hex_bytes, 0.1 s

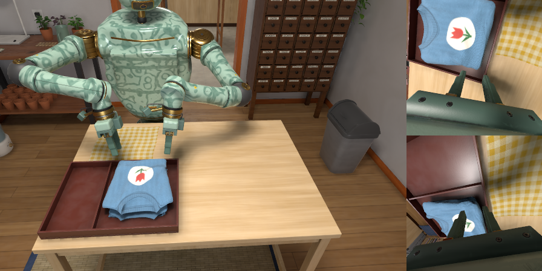R -292 612 730, 18 96 -20, -4 21 98, 38. L -114 611 740, -14 96 -23, -8 22 97, 38. Base. Camera 1479, 1 60 80, 100 -2 0

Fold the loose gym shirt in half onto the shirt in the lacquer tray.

8177FC7E0800800800A6D7EF7F57E4800800800A68800800800
